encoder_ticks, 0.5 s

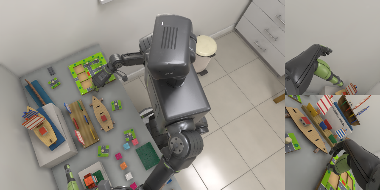R joints -27 19 12 133 36 -59 -30, 344 -259 70, 28 -7 -96, 84 50 21, 29, tips 15 25 124, 24 69 125, 6 69 125, -10 41 65, -22 40 58. L joints 40 28 13 133 45 -85 75, 486 231 511, 59 -76 -28, -81 -53 -26, 96, tips 15 12 123, 21 -106 124, 4 -106 125, -13 -107 122, -28 -104 102. Torso joints 464. Base. Camera 217 274 1136, -10 -37 -93, -97 25 0
1745,2268,2184,3564,2454,1378,1705,29,15,25,124,24,69,125,6,69,125,-10,41,65,-22,40,58,2501,2361,2191,3558,2555,1085,2904,96,15,12,123,21,-106,124,4,-106,125,-13,-107,122,-28,-104,102,464,0,0,2048

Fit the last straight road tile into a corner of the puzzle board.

1610,2201,2063,3623,2418,1507,1723,29,15,24,124,24,69,125,6,69,125,-10,41,65,-21,39,60,2501,2361,2191,3557,2555,1086,2904,96,15,12,123,21,-106,124,4,-106,125,-13,-107,122,-28,-104,102,465,0,0,2048
